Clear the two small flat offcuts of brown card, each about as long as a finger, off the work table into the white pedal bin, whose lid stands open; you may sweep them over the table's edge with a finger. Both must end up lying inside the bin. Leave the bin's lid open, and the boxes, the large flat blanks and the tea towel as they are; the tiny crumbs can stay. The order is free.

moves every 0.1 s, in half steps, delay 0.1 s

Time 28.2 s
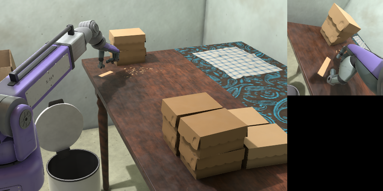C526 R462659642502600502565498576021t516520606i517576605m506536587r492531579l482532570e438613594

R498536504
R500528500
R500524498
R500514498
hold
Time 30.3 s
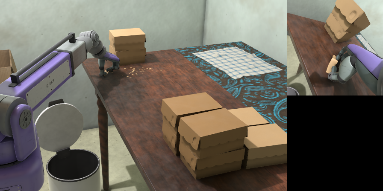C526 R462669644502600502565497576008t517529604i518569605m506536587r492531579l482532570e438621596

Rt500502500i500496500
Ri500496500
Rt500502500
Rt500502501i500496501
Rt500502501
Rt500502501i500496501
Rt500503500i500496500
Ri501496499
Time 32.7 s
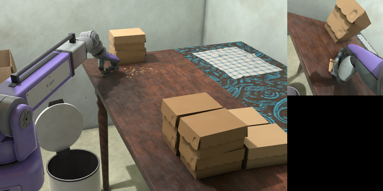C526 R462669644501600502565498576000t517540602i520553603m507533580r492530573l484531564e438621596

R500478498m500499496r500499496l500499496
R500468498m500499496r500499496
R500454500m500499496r500499496l500500498
R500448500m500500496r500499496l500501498
R500462498r500500496
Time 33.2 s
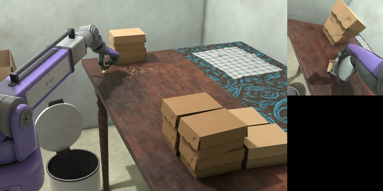C526 R462662644502600502565498576000t517540603i520553603m507531574r492528568l483530559e438616596

R500484498m500500498
Rm500501498
Rm500501498r500501498
Rm500501498
R493498486r500501498
R478498465498500502500
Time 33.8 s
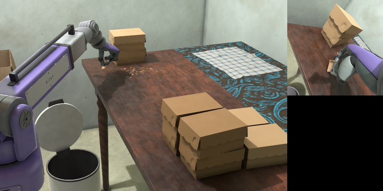C526 R461658644502600502565498576000t517540603i520553603m507533570r492529565l483531557e438612596

R454500445496498506500
R433502432493494509500
R417508431491488509500
R409516436491480509500
R408532446491476509500
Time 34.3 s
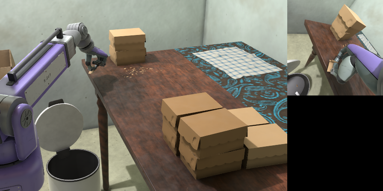C526 R446660630497600497560505580000t517540603i520553603m507533570r492529564l483531557e429612584

R415552454487476511500
R427572463485476511500
R442588470483478511500
R458598475483482511500
R471608480483484511500
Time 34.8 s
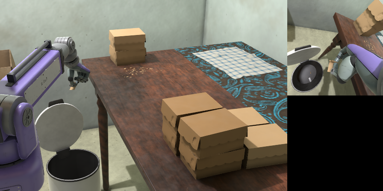C526 R427677619490598484542519589000t517540602i520553603m507533570r492529564l483531557e419622577

R481610485485486509500
R489610489487488509500
R495612488487488509500
R497614488485490509500
R499612490485490509500
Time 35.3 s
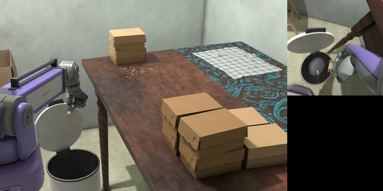C526 R423706615485594469529534589000t517540602i520553603m507533570r492529564l483531557e420643580

R501612490487490509500
R501612492487492509500
R501612492485492509500
R503614492485492511500
R507614491485494511500
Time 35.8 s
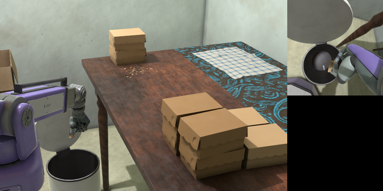C526 R423735613480587455519548586000t517540603i520553603m507533570r492529564l483531557e425667587

R508612493483494513500
R508610493483494515500
R508596495485494513500
R508578495487496511500
R506550498492498507500
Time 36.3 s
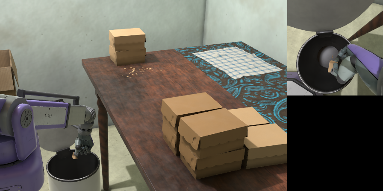C526 R424762611473577442508562578000t517540603i520553603m507533570r492529564l483531557e432693595

R502522498
R502502500500500500500
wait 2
R500498498
hold
Rt502509496i502492494m500500501r499500500l500500501
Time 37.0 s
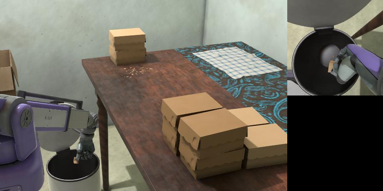C526 R425767610472575440506564577000t517540603i520553603m507533570r492529564l483531557e434700597

Rt500499501i499504499m500501507r499500504l501499505
Rt498486503i497518502m500502512r499500506l500501508
Rt499481504i497522503m499503513r499502511l500500508
Rt499483503i497518503
Rt500490502m500501505r500502506l500500503
Rt500496500m500501503l500502506
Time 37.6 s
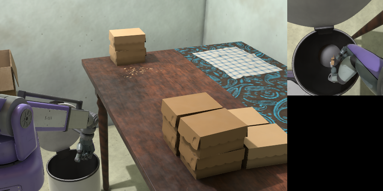C526 R425767610472575440506564577016t516524606i517574605m506535584r491530575l483531565e434700597

Rt501498499
hold
hold
Rl500500501
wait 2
R507476510510500493500t499497501i500503500
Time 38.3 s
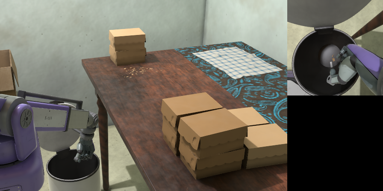C526 R425767610472575440506564577022t517520606i516577606m506536586r492532579l482532570e434700597

R513454521519500487500t498493504i499506505
R520436529527502480500t498490509i499509510
R522432531531502478500t499489512i499510514
R522428533533500478500t500491511i500510510
R522426533531500478500t500490507i500510504
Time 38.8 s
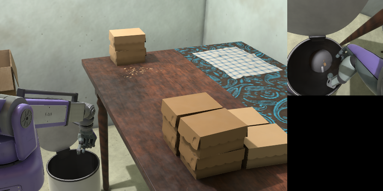C526 R429754617483588456515547587039t515508617i515588619m506536586r492532579l482532570e432688593

R520426533531500478500t501489504i501510500
R518426533531500478500t500488501i500510498
R516424535532498476500t501490500
R513426537532496476500t499494500i500504499
R507428540531492478500
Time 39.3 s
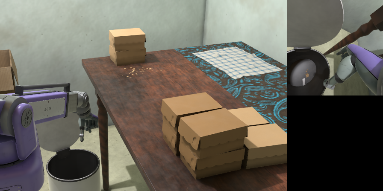C526 R435736627502598481521518596062t516492622i515602619m506536586r492532579l482532570e427673587

R503430542529490478500
R495434546528486476500
R487442547526482476500
R479448550522480476500
R476454554520478477500
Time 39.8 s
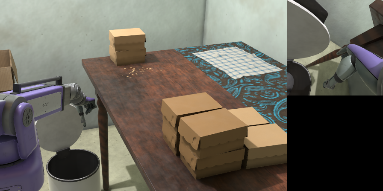C526 R435719640523597506510491599064t515490622i515603619m506536586r492532579l482532570e420665585

R474458556520476477500
R474460558518476477500
R478464554517480479500
R483470545515484483500
R490484527509490491500
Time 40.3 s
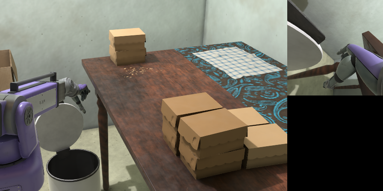C526 R429709655539588526488477596064t515490622i515603619m506536586r492532579l482532570e414663590

hold
R500498500
R502498498500500500500
hold
hold
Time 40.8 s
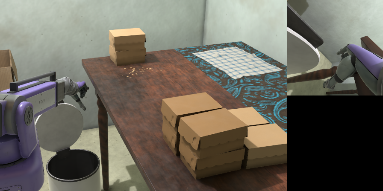C526 R429708657540587530484474595064t515490622i515603619m506536586r492532579l482532570e413663592

hold
hold
hold
hold
hold
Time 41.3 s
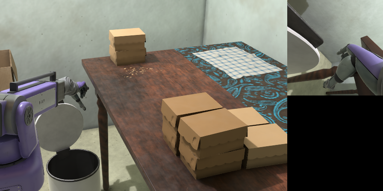C526 R429708657540587530484474595064t515490622i515603619m506536586r492532579l482532570e413663592

done
